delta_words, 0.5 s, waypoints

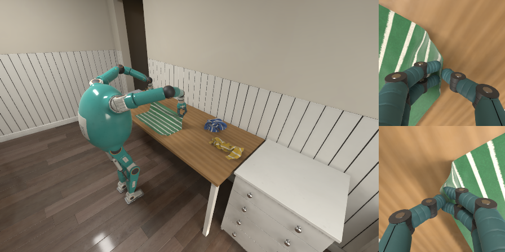R -32 725 1373, 10 99 9, -94 12 -31, 0, tips 0 -3 143, 12 8 146, -12 6 145. L -386 722 1731, 11 99 9, 32 -12 94, 0, tips 0 8 144, 12 -10 146, -12 -10 146. Base. Camera 1666, 2 52 85, 100 -5 0

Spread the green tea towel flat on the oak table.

R left 38 up 13 near 36 ccw 10 tipright 2t500508496i500491496m500494498 L left 37 up 12 near 38 tipaway 2 cw 11 close 1t500491496i500508497m500508497 B500500500
